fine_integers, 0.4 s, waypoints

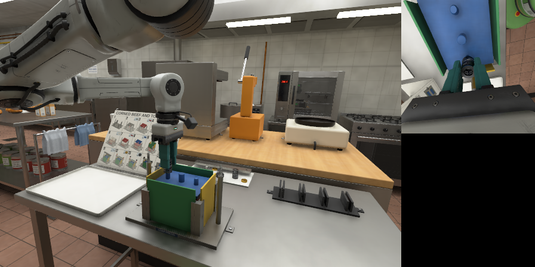R 554 144 174, 0 0 -100, -100 5 0, 25. Base. Camera 43 -169 400, 90 37 -22, 39 -92 3
55446,14435,17355,21611,-22770,33,2537,0,0,0

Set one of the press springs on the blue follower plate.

55540,14491,15774,21640,-22809,59,15,1,-2,0
